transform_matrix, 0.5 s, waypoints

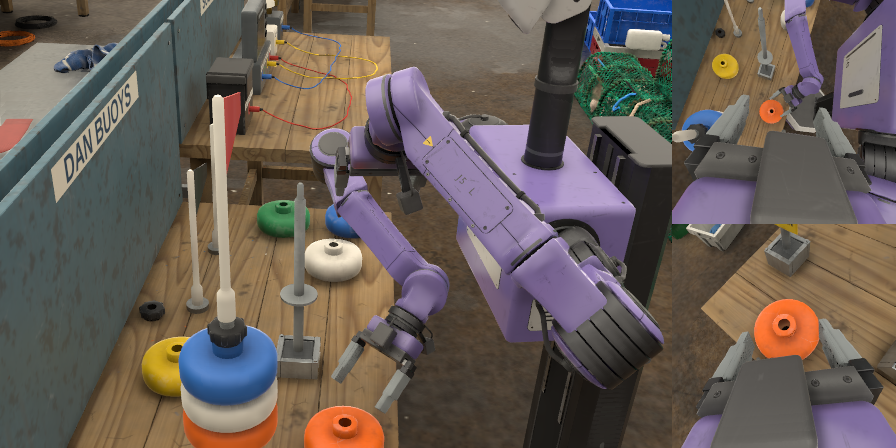R 345 95 117, 59 47 -66, 62 -78 0, 94. L 353 162 546, -2 -63 -78, -100 3 0, 94. Base. Camera 541 1134 1027, -12 -87 -48, -99 12 3
right matrix: 0.515 0.620 0.591 0.345 0.407 -0.784 0.468 0.095 0.754 0.000 -0.657 0.117; gripper: 0.094
left matrix: -0.021 -1.000 -0.019 0.353 -0.778 0.028 -0.627 0.162 0.628 0.001 -0.779 0.546; gripper: 0.094
base: 0.000 0.000 0.000

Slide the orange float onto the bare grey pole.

right matrix: 0.515 0.620 0.592 0.378 0.407 -0.785 0.468 0.119 0.754 0.000 -0.657 0.071; gripper: 0.066
left matrix: -0.021 -1.000 -0.019 0.353 -0.778 0.028 -0.627 0.161 0.628 0.001 -0.779 0.546
base: 0.000 0.000 -0.001
